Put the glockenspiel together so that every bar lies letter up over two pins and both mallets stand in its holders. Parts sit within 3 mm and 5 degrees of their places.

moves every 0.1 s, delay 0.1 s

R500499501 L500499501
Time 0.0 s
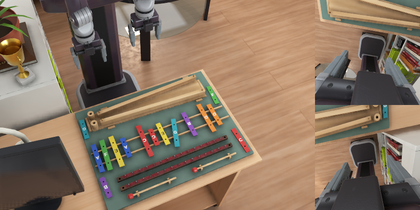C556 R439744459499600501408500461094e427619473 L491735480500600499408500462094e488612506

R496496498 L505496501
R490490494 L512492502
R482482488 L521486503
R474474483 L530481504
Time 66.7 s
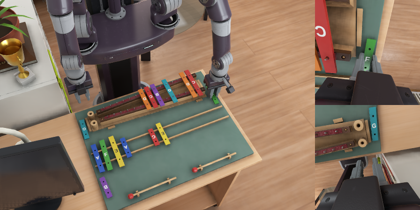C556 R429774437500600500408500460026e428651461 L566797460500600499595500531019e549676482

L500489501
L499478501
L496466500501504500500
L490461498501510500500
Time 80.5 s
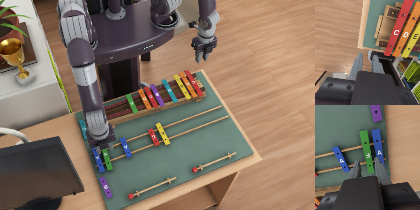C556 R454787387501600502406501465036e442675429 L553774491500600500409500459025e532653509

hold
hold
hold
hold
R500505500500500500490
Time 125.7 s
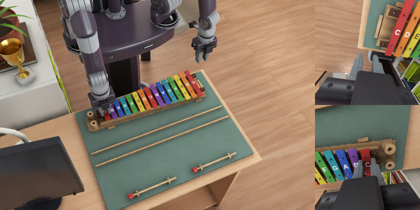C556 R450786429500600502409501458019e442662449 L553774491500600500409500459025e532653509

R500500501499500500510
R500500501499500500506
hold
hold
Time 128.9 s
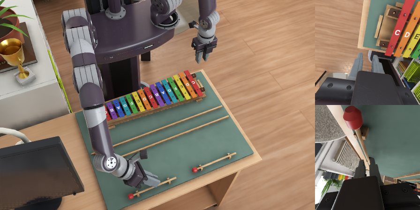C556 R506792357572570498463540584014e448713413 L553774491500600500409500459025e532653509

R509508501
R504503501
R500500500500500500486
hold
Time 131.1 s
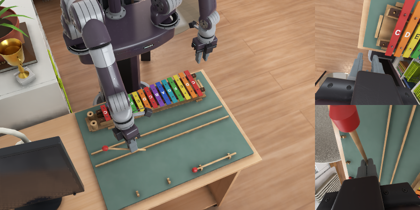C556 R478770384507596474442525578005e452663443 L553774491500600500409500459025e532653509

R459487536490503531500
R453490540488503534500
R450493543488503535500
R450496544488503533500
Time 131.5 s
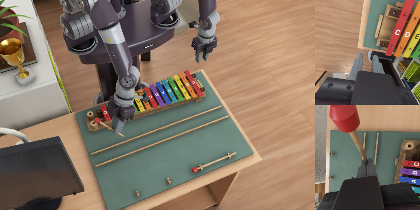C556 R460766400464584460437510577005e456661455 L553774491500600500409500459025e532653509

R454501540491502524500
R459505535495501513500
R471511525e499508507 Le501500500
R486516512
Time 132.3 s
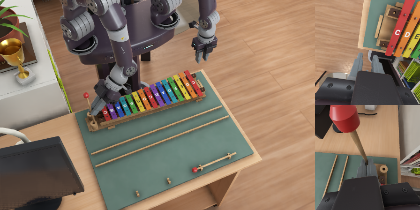C556 R440771418441565453437499578005e459667459 L553774491500600500409500459025e532653509

hold
R498500500
R498500498
R498501498
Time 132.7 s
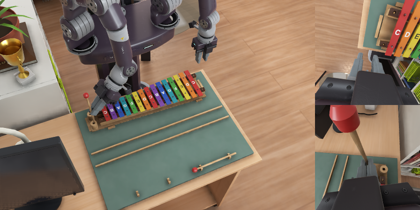C556 R440771418441565453437499578005e459667459 L553774491500600500409500459025e532653509

R499502500
R499505501
R499508501
R499513500
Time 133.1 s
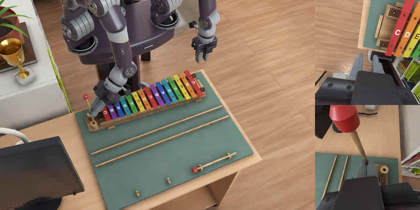C556 R439773418441565453437499578005e460669458 L553774491500600500409500459025e532653509

R500517500
R500517501
R500512501
R500506501
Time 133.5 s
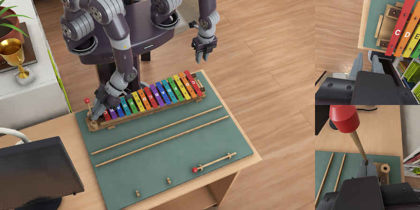C556 R439780418440565453437499578005e463675455 L553774491500600500409500459025e532653509

R500502500
hold
hold
R500499501499500500518
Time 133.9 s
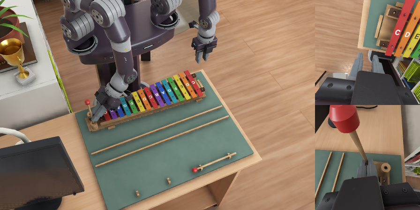C556 R439781417441565453437499578005e463675455 L553774491500600500409500459025e532653509

hold
hold
hold
hold
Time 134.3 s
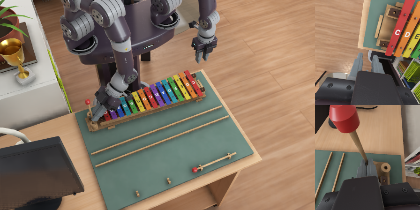C556 R439781418440565452437500578023e463676455 L553774491500600500409500459025e532653509

hold
hold
R504494504
R512487509
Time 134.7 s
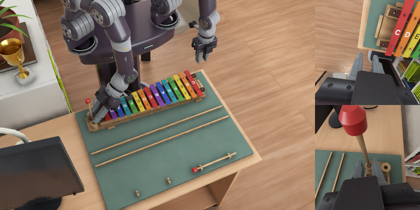C556 R440780418441565452437500578023e463675456 L553774491500600500409500459025e532653509

R527484506501500499500
R542486498502500496517
R552491489504499490500
R556496483507498483500
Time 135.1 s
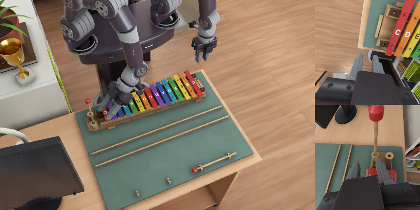C556 R460774417448572455437503577040e466670460 L553774492500600500409500459025e532653509

R558499479508498478500
R558501478508497476500
R558504478509497475500
R558506478509497475500
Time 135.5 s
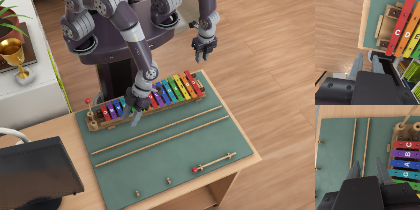C556 R485776408478591465437514577040e465668456 L553774491500600500409500459025e532653509

R558507478509497475500
R558508478508497475500
R558508478508497474500
R557508478508498474500
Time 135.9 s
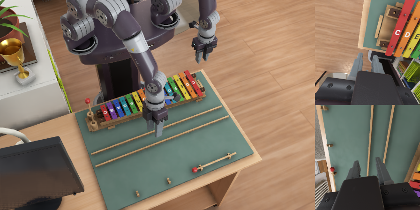C556 R507779400508597475441524577040e468673447 L553774491500600500409500459025e532653509

R557508477508498475500
R557508477508497475500
R558508478508497474500
R558507478508497474500
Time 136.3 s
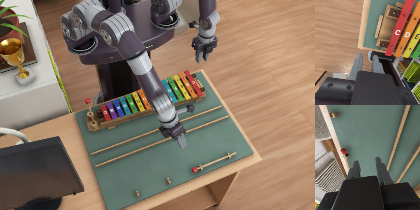C556 R532784391541590488449534579040e472687437 L553774491500600500409500459025e532653509

R553506479508497474500
R548506482508498474500
R536504486507498477500
R522502491505498481500
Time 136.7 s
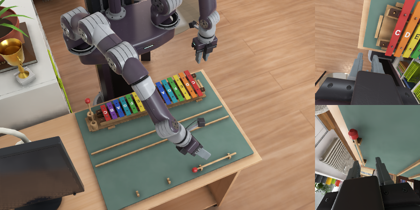C556 R553787383569573500459539582040e474709429 L553774491500600500409500459025e532653509

R511500495503499488500
R503500498501500494500
hold
R499499500
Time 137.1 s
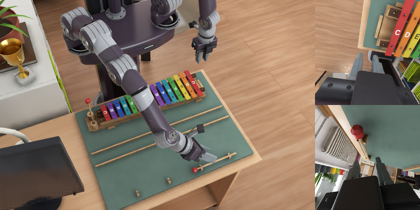C556 R556787382576565503462541583040e474716427 L553774491500600500409500459025e532653509

hold
hold
R505503500500501500473
R511508500
R516512500
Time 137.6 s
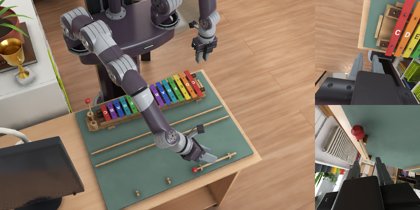C556 R558788382576565502463541583020e475719428 L553774491500600500409500459025e532653509

R517513500
R514511500
R509507501
R504503501
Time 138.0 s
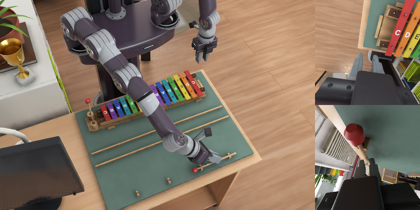C556 R565794382576565503463540584013e477732429 L553774491500600500409500459025e532653509

R500500500499500499486
R499499500
hold
hold
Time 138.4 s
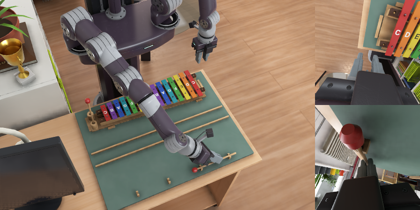C556 R565794382576564502463541583005e477733429 L553774491500600500409500459025e532653509

R499497500
R498488501
R494479502
R481476509498500505500
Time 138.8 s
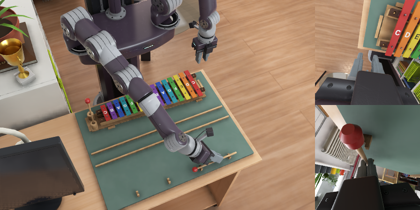C556 R564790381577564502464542583005e477726429 L553774491500600500409500459025e532653509

R468477515497500509500
R457477521495500514500
R449478525493499518500
R444477526492499521500
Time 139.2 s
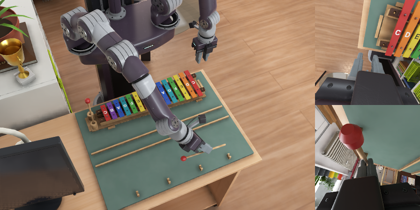C556 R548781389565576495457542580005e473696434 L553774491500600500409500459025e532653509

R443478526492499522500
R444479527493499522500
R444478527492499522500
R443479526492500522500
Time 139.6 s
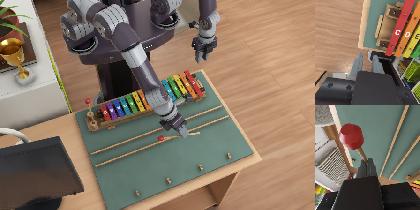C556 R521770401536592483443536574005e465672446 L553774491500600500409500459025e532653509

R444480526492500522500
R443483526492500522500
R443486525491500522500
R442489525491501522500
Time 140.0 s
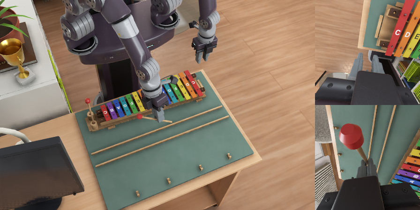C556 R500764411512596473434528570005e458658459 L553774491500600500409500459025e532653509

R440491526491501522500
R440495526491500522500
R441498526491500522500
R441499526491501521500
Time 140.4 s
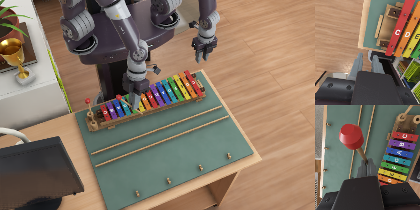C556 R475761422483590460427516566005e451654470 L553774492500600500409500459025e532653509

R440500527491501521500e497499513
R440501524492501520500e500501509
R439501520492501519500e501503507
R444503509494500514500
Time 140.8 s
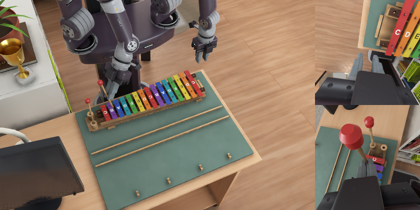C556 R450762432459576450425503566005e450654475 L553774492500600500409500459025e533653509

R451506495497500508500
R466510490
R484514495
R496511499
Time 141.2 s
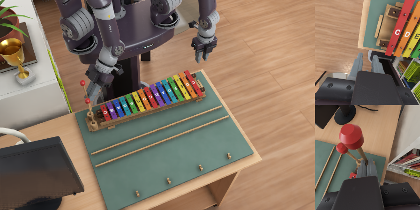C556 R435766430454572448425499566005e448658471 L553774491500600500409500459025e533653509

R500505500
hold
hold
hold
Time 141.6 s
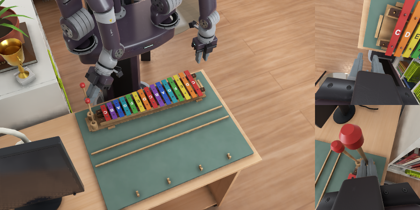C556 R435768430454572448424499566005e449659471 L553774492500600500409500459025e533653509

R498500499499500500500
R497501498
R498502498
R499503499
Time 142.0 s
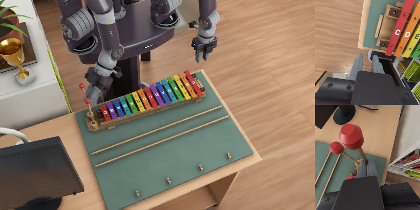C556 R435768429454571447424500566005e449660470 L553774492500600500409500459025e533653509

R500506500
R500509500
R500514500
R500518501
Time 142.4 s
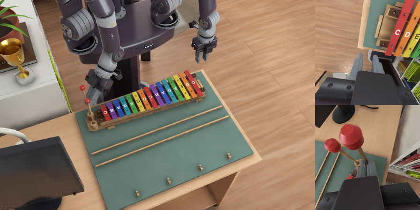C556 R435772429453571447425499566005e451664468 L553774491500600500409500459025e533653509

R500516501
R499511501
hold
R500501500
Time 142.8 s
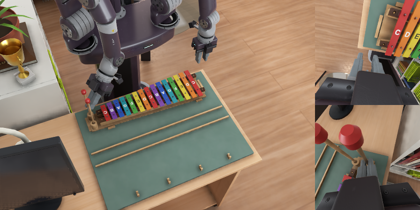C556 R434778429454571447424500566005e450669469 L553774491500600500409500459025e533653509

hold
hold
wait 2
R500499501500500500518
hold
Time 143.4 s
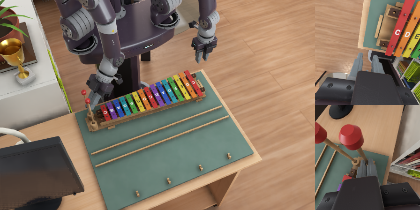C556 R435778429454571447425500566011e450669469 L553774491500600500409500459025e533653509

hold
R499500500
R502496503
R507488509
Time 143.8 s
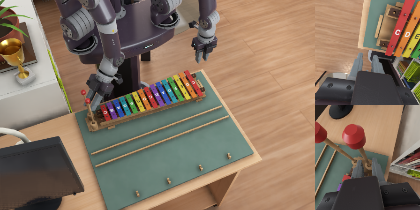C556 R435777429454571447425500566023e450668469 L553774491500600500409500459025e533653509

R513479516500500500526e504481514 Le499500500
R519471522
R519471522
R514478517
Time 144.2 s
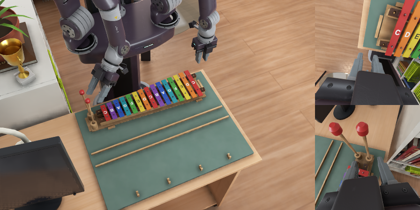C556 R442766437454571447424500565049e450659477 L553774492500600500409500459025e533653509

R508486511
hold
hold
Re510495495
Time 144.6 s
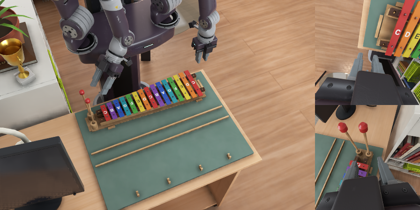C556 R444763440454571447425500566049e449657480 L553774492500600500409500459025e532653509

hold
hold
hold
hold
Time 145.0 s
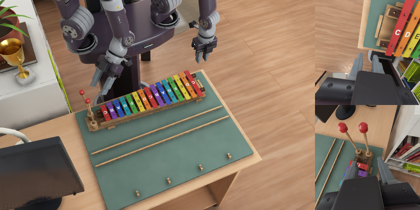C556 R444763440454571447425500566049e450656479 L553774492500600500409500459025e532653509

hold
hold
hold
hold
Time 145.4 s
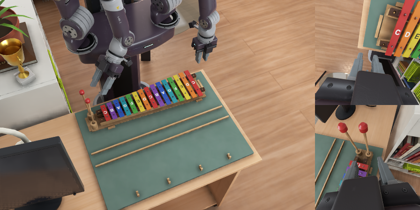C556 R444763440454571447425500566049e450656479 L553774492500600500409500459025e532653509

hold
hold
hold
hold
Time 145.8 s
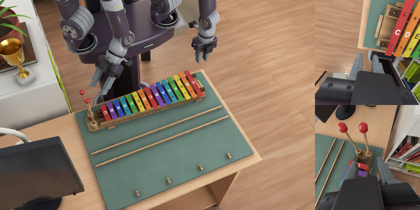C556 R444763440454571447425500566049e450656479 L553774492500600500409500459025e532653509

done
